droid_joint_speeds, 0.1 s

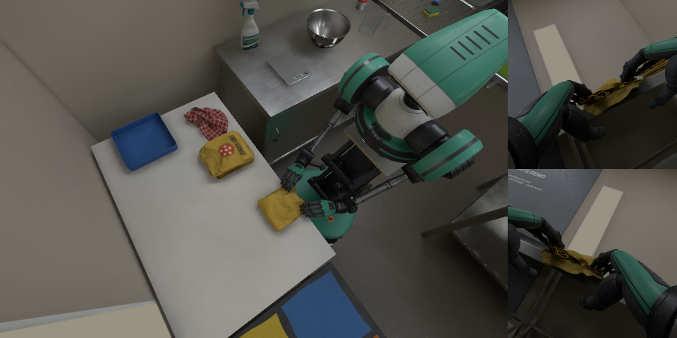R joints -23 11 -15 98 -10 32 18, 398 -71 805, 79 43 -45, 45 10 89, 64, tips 15 8 124, 21 86 125, 4 86 125, -12 86 121, -28 90 109. L joints -26 -5 -8 98 -35 34 31, 397 43 805, 79 -41 -45, -46 9 -88, 63, tips 15 -8 124, 22 -86 126, 4 -86 125, -12 -87 121, -27 -88 109. Torso joints 291. Base. Camera 826 164 1916, -27 -34 -90, -84 55 5

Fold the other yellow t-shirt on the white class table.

[0.03, -0.03, 0.02, -0.13, 0.00, 0.24, -0.04, 0.36, 0.000, 0.000, 0.000, 0.000, 0.000, 0.000, 0.000, 0.000, 0.000, 0.000, 0.000, 0.000, 0.000, 0.000, 0.000, 0.02, -0.07, 0.04, -0.12, 0.04, 0.19, -0.08, 0.35, 0.000, 0.000, 0.000, -0.012, -0.002, -0.002, 0.000, 0.000, 0.000, 0.000, 0.000, 0.000, 0.000, 0.000, 0.000, 0.000, 0.000, 0.000, 0.00]
